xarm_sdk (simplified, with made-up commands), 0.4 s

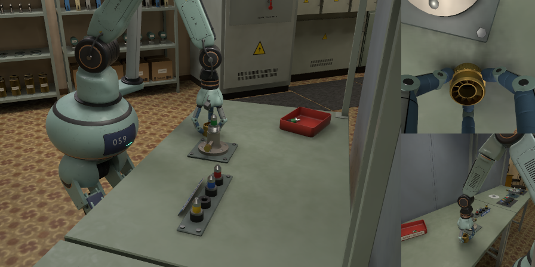R 314 174 22, 0 -1 -100, -100 -3 0, 43, tips 0 -31 146, 25 15 146, -25 15 146. Base. Camera 1040 -801 546, -56 72 -41, 79 62 0
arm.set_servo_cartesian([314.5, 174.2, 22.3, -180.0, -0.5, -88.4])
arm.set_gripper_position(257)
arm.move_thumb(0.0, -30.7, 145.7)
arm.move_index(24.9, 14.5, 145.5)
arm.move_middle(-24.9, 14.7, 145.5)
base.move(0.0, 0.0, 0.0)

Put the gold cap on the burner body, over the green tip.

arm.set_servo_cartesian([314.6, 174.2, 34.2, -180.0, -0.4, -88.3])
arm.set_gripper_position(161)
arm.move_thumb(0.0, 0.5, 130.0)
arm.move_index(-12.7, -7.1, 118.6)
arm.move_middle(12.6, -7.1, 118.6)
base.move(0.0, -0.2, 0.0)
